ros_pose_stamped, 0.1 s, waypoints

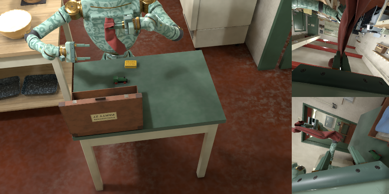R 490 -154 316, 3 100 -9, 51 -9 -85, 61. L 500 -9 488, 0 -100 -1, 100 0 0, 4. Base. Camera 1883 31 1542, -64 6 -77, 12 99 -2
right_pose: {position: {x: 0.4905, y: -0.1543, z: 0.3158}, orientation: {x: -0.715, y: -0.187, z: -0.191, w: 0.646}}
right_gripper: {position: 0.0615}
left_pose: {position: {x: 0.5001, y: -0.0091, z: 0.4876}, orientation: {x: 0.500, y: 0.502, z: -0.499, w: 0.498}}
left_gripper: {position: 0.0039}
base: {forward: 0.0000, left: 0.0000, turn_left: 0.000}

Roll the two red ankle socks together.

right_pose: {position: {x: 0.4916, y: -0.1461, z: 0.2997}, orientation: {x: -0.636, y: -0.266, z: -0.287, w: 0.665}}
left_pose: {position: {x: 0.5000, y: -0.0090, z: 0.4879}, orientation: {x: 0.499, y: 0.499, z: -0.503, w: 0.500}}
left_gripper: {position: 0.0000}
base: {forward: 0.0002, left: 0.0001, turn_left: 0.000}
